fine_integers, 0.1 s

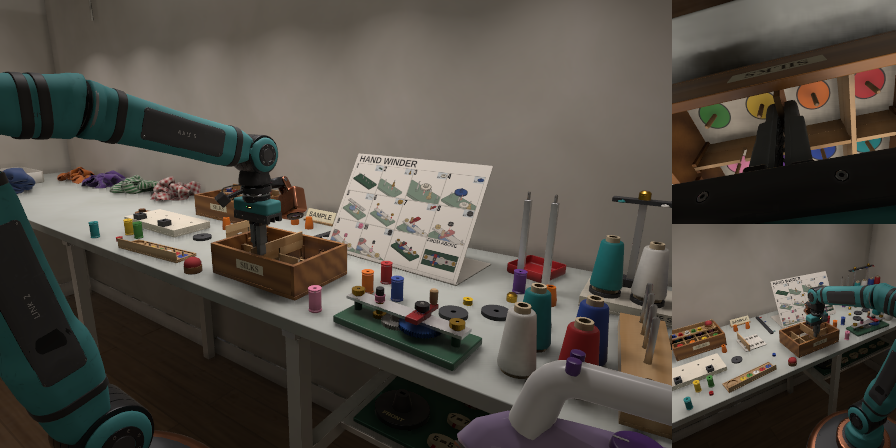R 435 136 884, 0 0 -100, -36 93 0, 4. Base. Camera 62 -814 1220, 51 82 -26, 85 -53 -1
43507,13555,88371,-5692,30869,19,371,0,0,0

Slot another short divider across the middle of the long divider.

43512,13519,86571,-5689,30887,15,0,1,-16,-1
